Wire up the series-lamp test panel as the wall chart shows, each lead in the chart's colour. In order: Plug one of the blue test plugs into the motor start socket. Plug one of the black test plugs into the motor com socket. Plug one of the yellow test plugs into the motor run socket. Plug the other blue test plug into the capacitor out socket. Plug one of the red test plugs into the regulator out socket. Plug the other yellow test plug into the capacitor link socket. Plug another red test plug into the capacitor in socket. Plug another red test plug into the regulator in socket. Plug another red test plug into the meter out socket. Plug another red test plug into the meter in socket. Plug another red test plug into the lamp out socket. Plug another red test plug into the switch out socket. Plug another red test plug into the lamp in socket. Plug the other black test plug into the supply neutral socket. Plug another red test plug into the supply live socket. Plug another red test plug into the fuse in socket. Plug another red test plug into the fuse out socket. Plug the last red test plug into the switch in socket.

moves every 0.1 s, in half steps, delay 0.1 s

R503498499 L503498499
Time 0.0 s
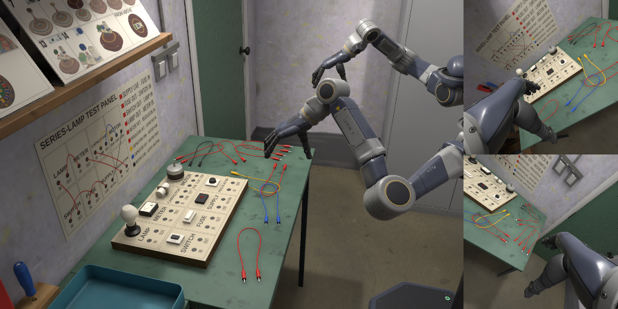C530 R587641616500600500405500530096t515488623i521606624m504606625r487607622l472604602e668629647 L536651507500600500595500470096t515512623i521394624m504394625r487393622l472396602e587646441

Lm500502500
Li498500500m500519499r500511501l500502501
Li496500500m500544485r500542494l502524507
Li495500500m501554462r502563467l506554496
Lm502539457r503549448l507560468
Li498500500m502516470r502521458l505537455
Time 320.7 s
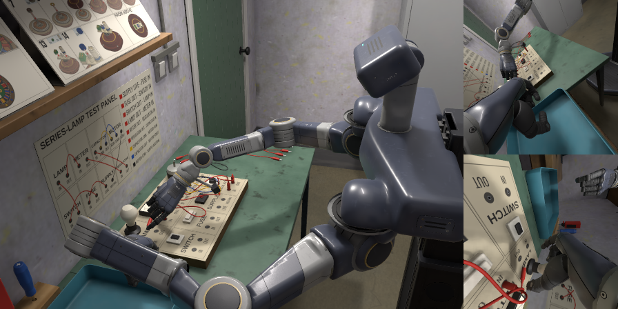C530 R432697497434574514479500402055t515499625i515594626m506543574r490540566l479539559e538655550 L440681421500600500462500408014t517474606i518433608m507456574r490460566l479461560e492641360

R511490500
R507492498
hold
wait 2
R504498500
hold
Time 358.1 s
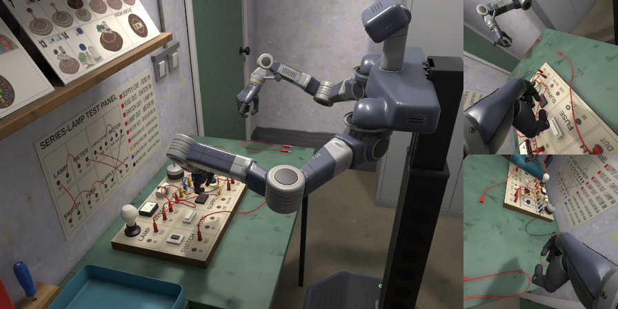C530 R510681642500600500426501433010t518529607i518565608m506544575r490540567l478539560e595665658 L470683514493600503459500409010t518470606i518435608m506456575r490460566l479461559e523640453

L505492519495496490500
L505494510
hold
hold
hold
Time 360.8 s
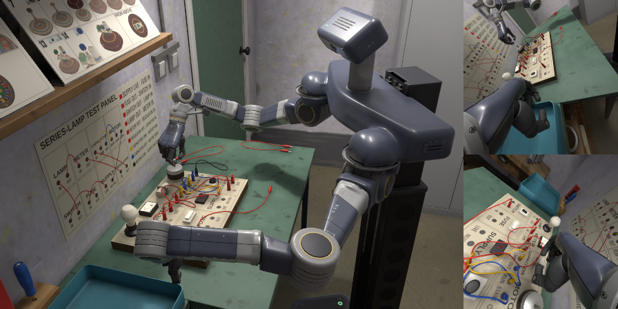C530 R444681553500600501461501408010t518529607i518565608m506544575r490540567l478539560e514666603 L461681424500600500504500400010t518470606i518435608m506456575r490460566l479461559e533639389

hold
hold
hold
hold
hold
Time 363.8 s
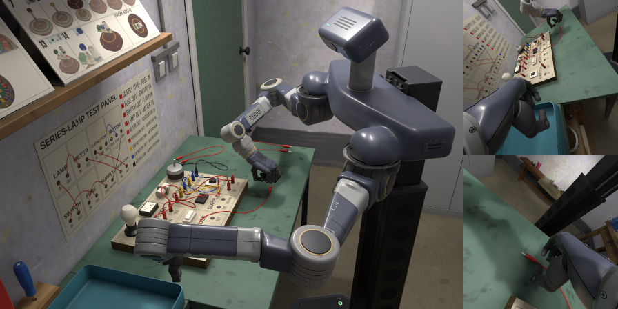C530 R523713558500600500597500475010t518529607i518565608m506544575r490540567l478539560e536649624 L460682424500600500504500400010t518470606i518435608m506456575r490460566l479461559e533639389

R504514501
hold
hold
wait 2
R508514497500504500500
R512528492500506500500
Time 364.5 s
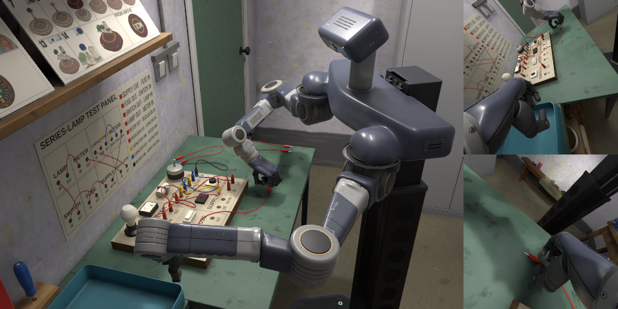C530 R523715558500600500597500474010t518529607i518565608m506544575r490540567l478539560e537651623 L460682424500600500504500400010t518470606i518435608m506456575r490460566l479461559e533639389

R509530493
R504526500
R502520501
R502512501
R502506501
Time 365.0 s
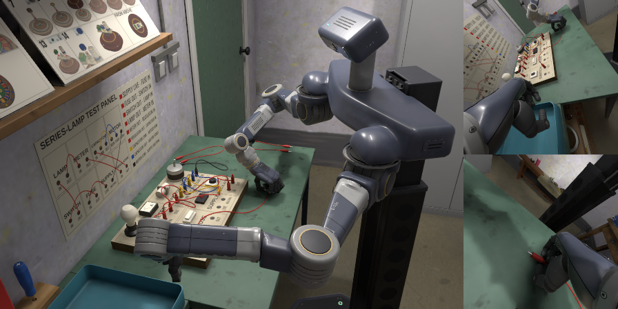C530 R524723557501600500596500472010t518529607i518565607m506544575r490540567l478539560e537655623 L460682424500600500504500400010t518470606i518435608m506456575r490460566l479461559e533639389

hold
hold
Rt500505500i501496501
hold
Ri500496501
Ri500496500
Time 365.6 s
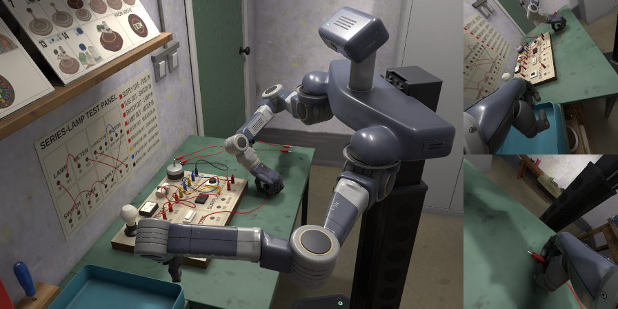C530 R525723557501600500596499472005t518533606i518562607m506544575r490540567l478539560e537655623 L460682424500600500504500400010t518470606i518435608m506456575r490460566l479461559e533639389

Rt500501500i500496500
Rt500502500i500496500
Rt500499500i500501500
Rt501503498i501496498m500500498r500500498l501500499
Rt501509495i502491495m500500497r500500497l501500497
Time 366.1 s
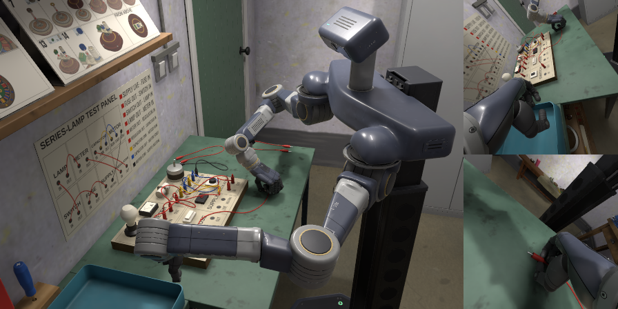C530 R525723557501600500596499472002t518534606i518559607m506544575r490540566l478539559e537655623 L460682424500600500504500400010t518470606i518435608m506456575r490460566l479461559e533639389

Rt501513493i502487493m500500497r500500497
Rm500500497r500500497l501500497
Rt501513494i502488495m500500497r500500497
R498490499m500500497r500500497l500500498
R496474499i502488494m500500497r500500497l500500498
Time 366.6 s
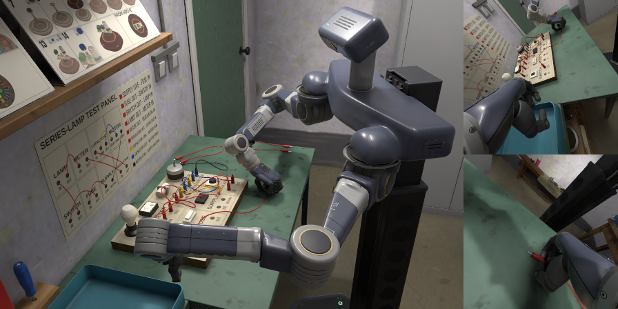C530 R524723557501600500596500472000t518537605i520557607m506544569r490540562l479539555e537655623 L460682424500600500504500400010t518470606i518435608m506456575r490460566l479461559e533639389

R488448493i501488492m500500497r500500497l500500498e483476500
R472420485500502500500e465460495
R457402477500504500500t503512493m500500497r500501498l500501498e455458489
R451394472497506501500e455458484
R445390470495510502500e457452483
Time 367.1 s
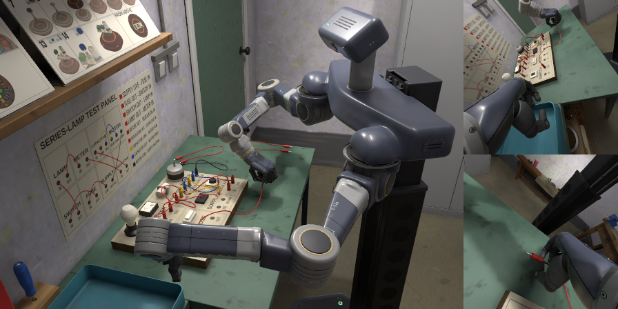C530 R517704553500600500595500470000t518537605i519557607m506544565r491540558l479540552e529645621 L460682424500600500504500400010t518470606i518435608m506456575r490460566l479461559e533639389

R441390468495514502500m500501498r499501499l500501499e458450481
R438390467495518502500e459452480
R436392466492522503500e464452477 Le495500502
R435396464490528505500r500501499l500501500e470454478
R433400463489532506500e476458480
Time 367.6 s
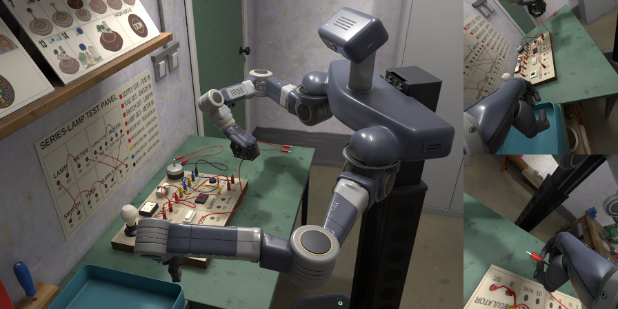C530 R500674544497600494589500455000t518537605i519557607m506545563r490541557l478541551e519631616 L460682424500600500504500400010t518470606i518435608m506456575r490460566l479461559e533639389

R431408462488536508500e481460482
R429416462487542510500
R429424462486546514500e482492485
R431436462485546516500e485500488
R434452461487548516500e484508487
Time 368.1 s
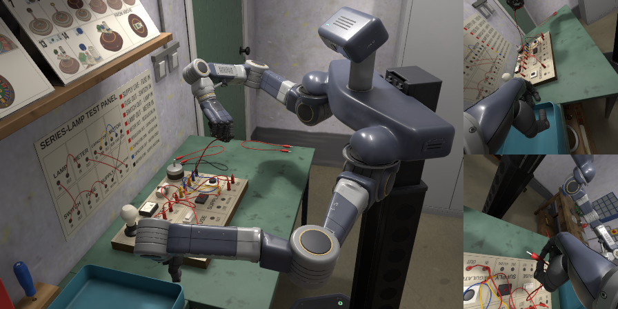C530 R480651534484598486566500425000t518537605i519557607m506545562r490542556l478542551e515625611 L460682424500600500504500400010t518470606i518435608m506456575r490460566l479461559e533639389

R435464462489548517500e485504488
R439478463491548518500
R441490464493548519500e490504492
R446500464495548519500e488510491
R447508464495546519500e494494493
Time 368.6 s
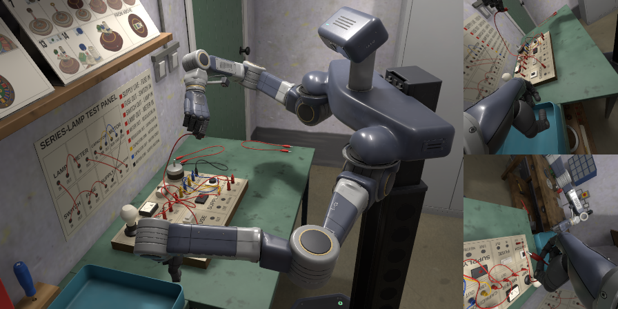C530 R461644523464593490527501404000t518537605i519557607m506545562r490542556l478542551e512626609 L460682424500600500504500400010t518470606i518435608m506456575r490460566l479461559e533639389

R452518468496544520500e493492491
R460524471499542519500e484506485
R465528474500538517500e483500483
R470532478500534515500e488482482
R475532482503530514500
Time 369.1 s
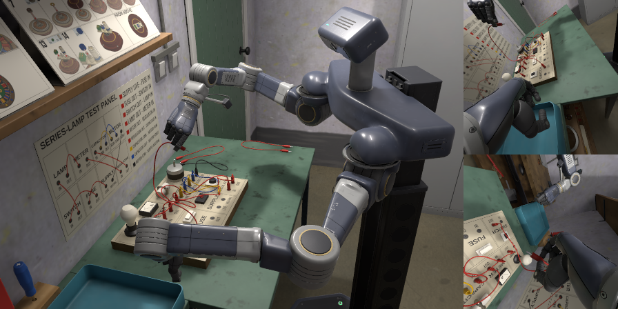C530 R448650516449586506488500401000t518537605i519557607m506545562r490542556l478542551e509623605 L460682424500600500504500400010t518470606i518435608m506456575r490460566l479461559e533639389

R481532484504526512500
R482530485502524511500
R484532487503524510500
R484532485503522510500t501512494i503487491r500501499
R486532486503522510500
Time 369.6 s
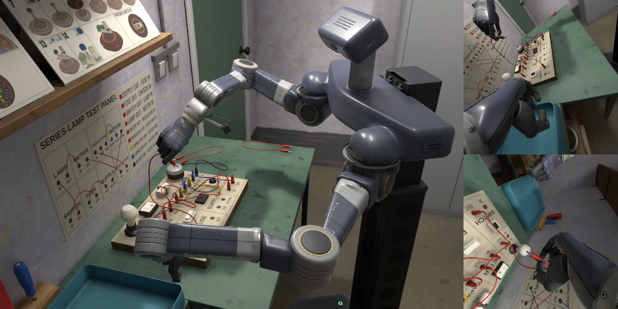C530 R442658512444580522464501407000t518537605i519557607m506545562r490542556l478542551e504620598 L460682424500600500504500400010t518470606i518435608m506456575r490460566l479461559e533639389

R486536486505524509500
R482544485507528509500e467504448
R479552483506534511500e462510433
R478558480508538514500e459522419
R478564479509540514500e458536404
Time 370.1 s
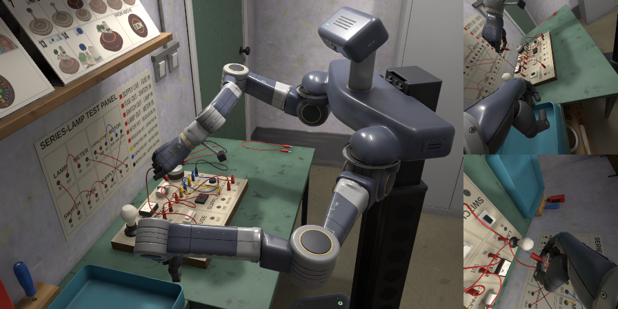C530 R436670508446574541440501420000t518537605i519557607m506545562r490543556l478542551e494622582 L460682424500600500504500400010t518470606i518435608m506456575r490460566l479461559e533639389

R477570476512542513500e462542393
R477574476515544512500e471548383
R476574478515542510500e482550381
R478572479513538510500
R478568479512534509500
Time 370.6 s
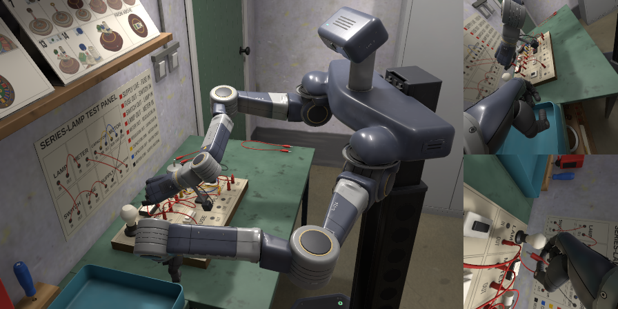C530 R430689502460561568414501449000t518537605i519557607m506545562r490543556l478542551e488635552 L460682423500600500504500400010t518470606i518435608m506456575r490460566l479461559e533640389

R479560481509528506500
R481550484507522503500
R484538487506514502500t501514493i503486492
R486534486503508499500
R490530487
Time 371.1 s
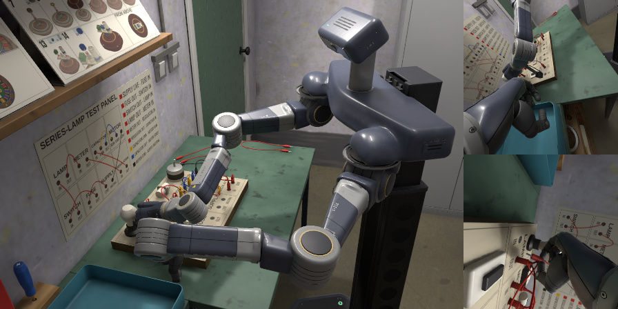C530 R424702498473554580405500469000t515537605i518557608m506545562r490543556l478542551e492647532 L460681423500600500504500400010t518470606i518435608m506456575r490460566l479461559e533639389

R495522491
R498516493
hold
Rt507515492i503486491
hold
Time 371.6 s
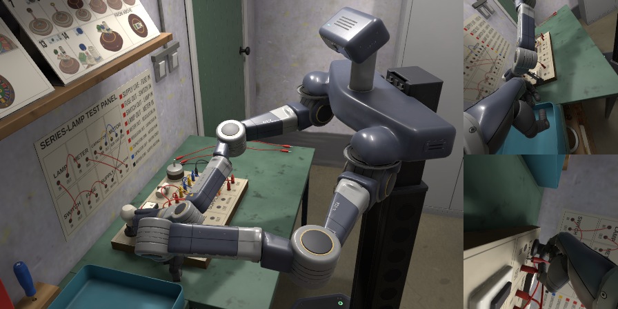C530 R423705496474554580405500470000t512536605i519556608m506545562r490543556l478542551e493648529 L461681424500600500504500400010t518470606i518435608m506456575r490460566l479461559e533640389

hold
R503510499
R502506494
R499500487
R499496480
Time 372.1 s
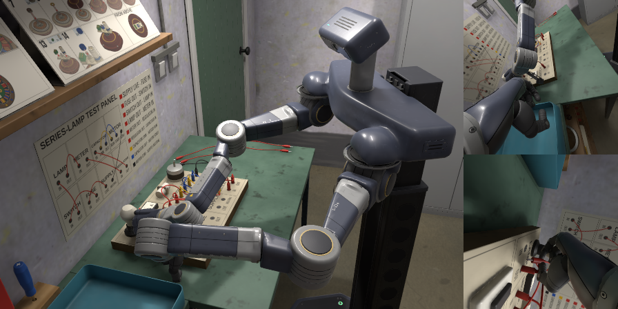C530 R422705495474554580405500469000t512536605i519556608m506545562r490543556l478542551e494648528 L460682424500600500504500400010t518470606i518435608m506456575r490460566l479461559e533640389

R498496482
R498500484t505514493i502487492
R500504485t504513493
R502504490499500502500i502487492
R501502496t503514493
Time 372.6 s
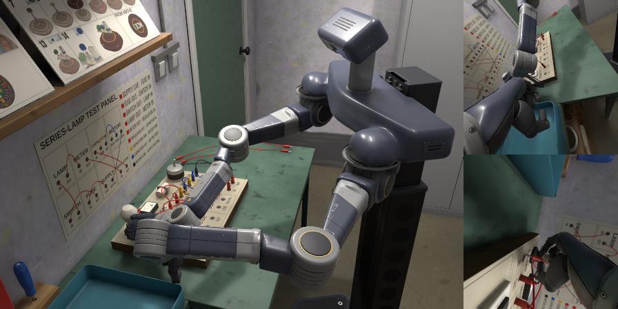C530 R421705490474554580405501469000t516536606i521556608m506545562r490543556l478542551e497650521 L460682423500600500504500400010t518470606i518435608m506456575r490460566l479461559e533639389

hold
hold
Rt503515492i503486491
Ri503486490
Rt503515491i503485490
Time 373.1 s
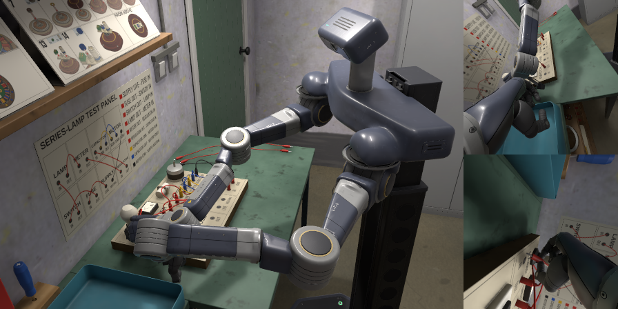C530 R421705489474554580405500469000t516536606i519556608m506545562r490543556l478542551e497650521 L460682423500600500504500400010t518470606i518435608m506456575r490460566l479461559e533639389

hold
R505500504
hold
hold
hold
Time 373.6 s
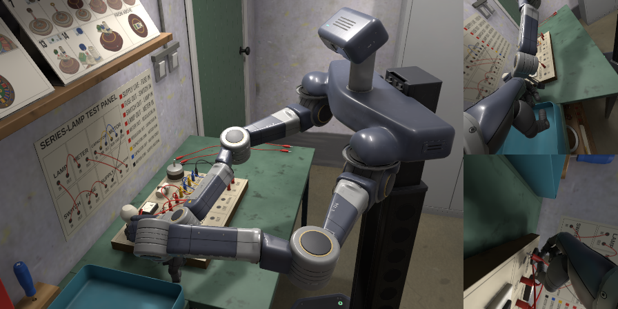C530 R421705490474554580405500469000t516537606i519556608m506545562r490543556l478542551e497650522 L460682423500600500504500400010t518470606i518435608m506456575r490460566l479461559e533639389

R503496503
R504494506
R506496513
R505496519
R506496522e491490518
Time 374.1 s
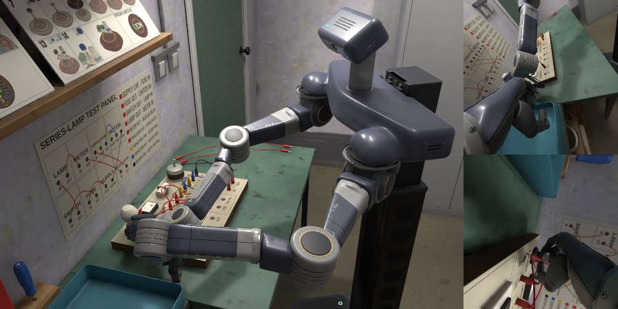C530 R422705491474554580405500469000t516536606i519556608m506545562r490543556l478542551e495649525 L460682423500600500504500400010t518470606i518435608m506456575r490460566l479461559e533639389

R506498522
R506502513
R505504504
R506504496
R509504495
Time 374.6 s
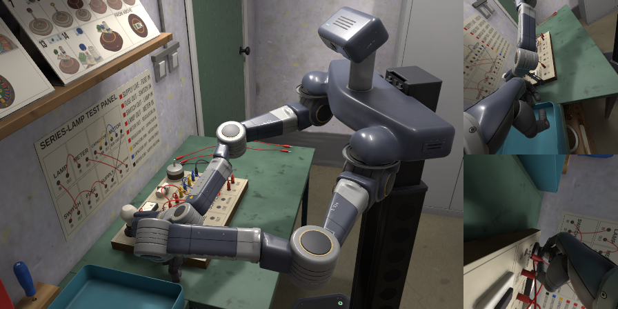C530 R423705494474554580405500469000t516536606i519556608m506545562r490543556l478542551e494648527 L460682423500600500504500400010t518470606i518435608m506456575r490460566l479461559e533639389

R507506498
R506510500
hold
hold
hold
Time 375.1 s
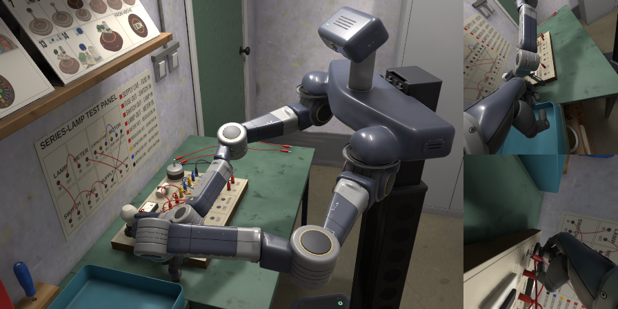C530 R423706494474554580405499470000t516537606i519556608m506545562r490543556l478542551e495649526 L460682424500600500504500400010t518470606i518435608m506456575r490460566l479461559e533639389

R507504492495490496500t503514492i502486491
R510502487490482494500t503513493i502488492
R512502485486476492500t504512494i502488493
R515504484484474492500t504511495i503489493
R517506483483472489500t504510495
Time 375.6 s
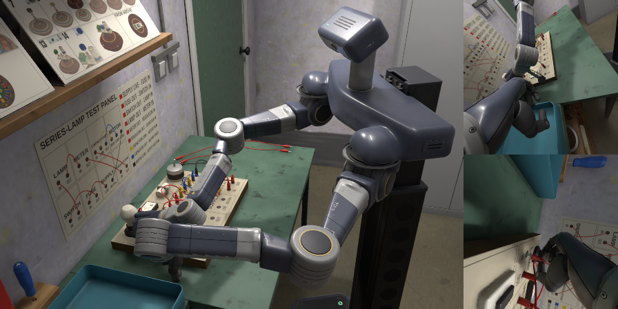C530 R423705491466561572409500458000t515537606i518557609m506545562r490543556l478542551e491646536 L460682424500600500504500400010t518470606i518435608m506456575r490460566l479461559e533639389

R519506484483472489500i500489493e487488551
R517508489490482492500t503509496
Ri496490494
hold
hold
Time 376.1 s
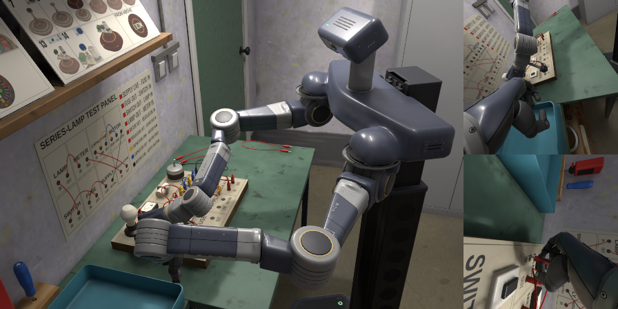C530 R425707488460569560417500444000t515537606i518557608m506545562r490543556l478542551e489644543 L460682423500600500504500400010t518470606i518435608m506456575r490460566l479461559e533639389

hold
hold
R503502503t504515492i503485491m500500501r500500501
R505508504t505521487i505480486
R506512502
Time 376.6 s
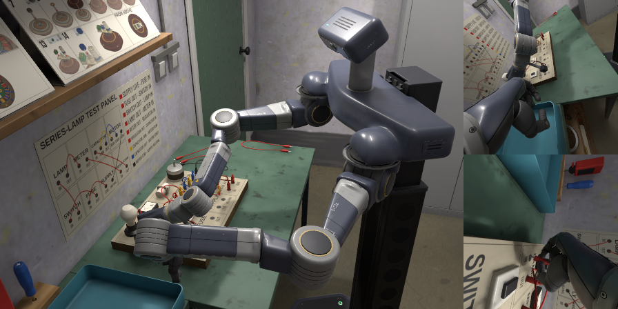C530 R425707488460569560417500444000t515537606i519557608m506545563r490543556l478542551e489644544 L460682423500600500504500400010t518470606i518435608m506456575r490460566l479461559e533639389

R506516500
R508520501m500500499r500500499
R509522499
R511522498
R511522498
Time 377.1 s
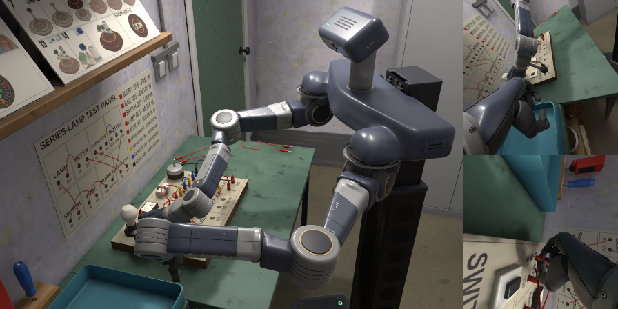C530 R425708489460569560416499445000t514538605i518557608m506545563r490543556l478542551e489645544 L460682424500600500504500400010t518470606i518435608m506456575r490460566l479461559e533639389

R511522498
R510522497
R510522497
R510520495499496497500
R510516495
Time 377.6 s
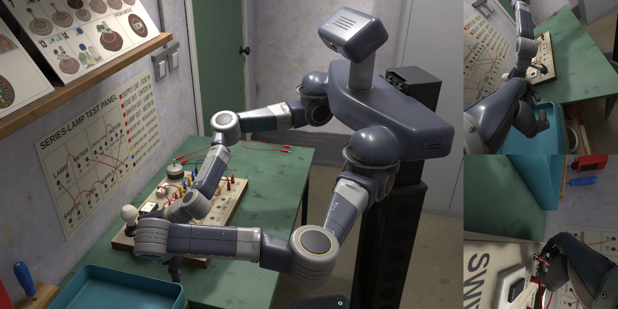C530 R424711490460569560416499445000t514538606i518557608m506545562r490543556l478542551e489647544 L460682424500600500504500400010t518470606i518435608m506456575r490460566l479461559e533639389

hold
hold
hold
R507488494
R510468487501498498500t506518489i504481487
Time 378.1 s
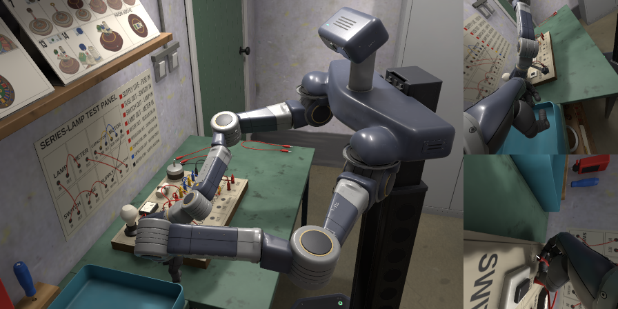C530 R425712489460570559417500444000t513538605i518557608m506545562r490543556l478542551e489647544 L460682423500600500504500400010t518470606i518435608m506456575r490460566l479461559e533639389

R516456470492486493500t506517490i504482488
R521456457484474487500i504483489
R524476449478466480500t505516491e496486533
R526500446477462476500e498500523
R524518445477462476500e501516520
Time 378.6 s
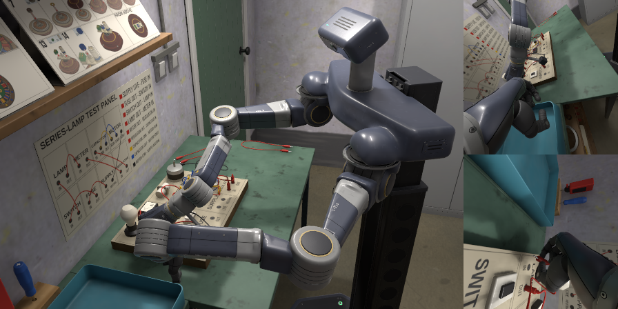C530 R430704477459581541430501428000t514537605i518557608m506545562r490543556l478542551e488643550 L460682423500600500504500400010t518470606i518435608m506456575r490460566l479461559e533639389

R522532449480464475500i504484490e503528510
R519538458483470478500t505515492e504532501
R514542469488476482500e506532496
R511546478492484488500e506530490
R508546484494490493500
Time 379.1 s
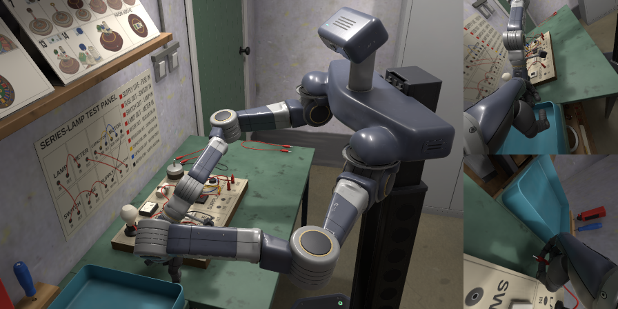C530 R434714464468593518453501412000t514537606i518557608m506545562r490543556l478542551e489650550 L460682423500600500504500400010t518470606i518435608m506456575r490460566l479461559e533639389

R507538492
R505524498
R504512501
hold
hold
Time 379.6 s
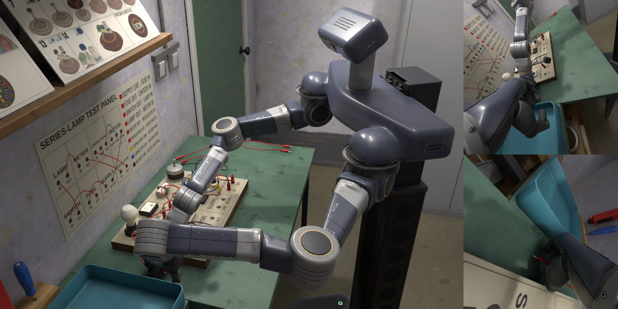C530 R435722462469594516456500410000t514537606i518557608m506545562r490543556l478542551e490654549 L460682423500600500504500400010t518470606i518435608m506456575r490460566l479461559e533639389

Rt503508496i502491495
Rt500499500i500499500
R501498503t500499500i500501500
Rt500497500i499503500
Rt500497501i499504500
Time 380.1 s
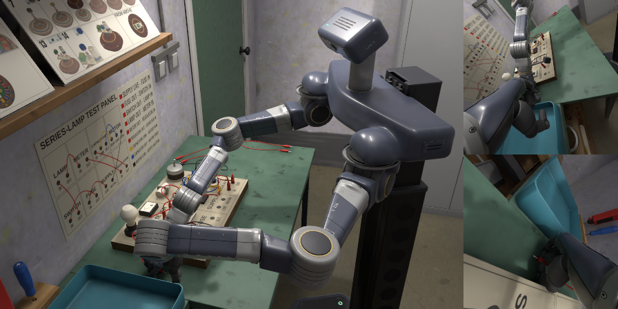C530 R435722462469594516456501410001t513535606i518559609m506545562r490543556l478542551e490654548 L460682423500600500504500400010t518470606i518435608m506456575r490460566l479461559e533639389

Rt501493500i499507499m500499503r500499502l500499501
Rt503492501m500499506r500497503l501498505
Rt504491501r500498506l500499503
Rt504492501i500501500m500500506r500499504l501498503
Rt504493501i500499500m500500506l501498503
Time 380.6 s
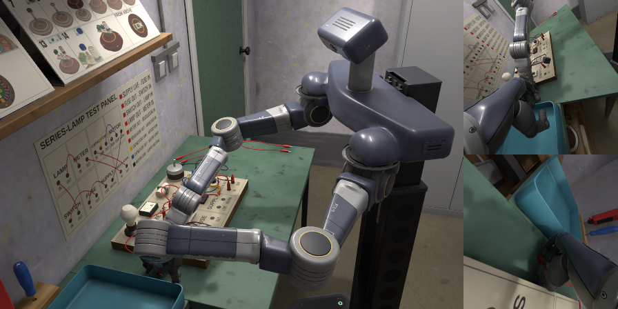C530 R435722462470594516456501410010t516530606i517566608m506544569r490540561l478540555e490654548 L460682423500600501504500400010t518470606i518435608m506456575r490460566l479461559e533639389

Rt504494501r500500502
Rt504494501m500500503r500500502l500500502
R509496506r500500502
R509494506t503494501r500500502l500500501
R506490507r500500502l500500502
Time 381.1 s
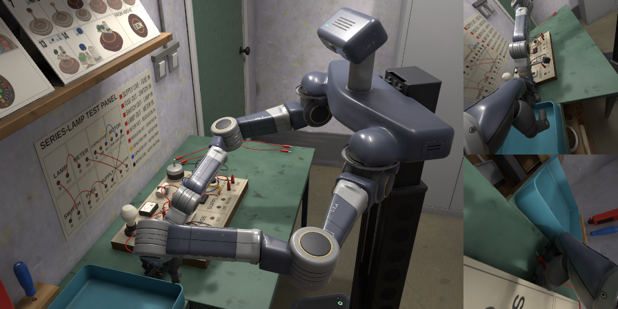C530 R435721462470594516456501410010t519529606i517565608m506544574r490540564l479539558e490653548 L460682423500600500504500400010t518470606i518435608m506456575r490460566l479461559e533639389

R506484507
R507476509
R508468514t499494501
R506470517t498493501
R506478517t496492501
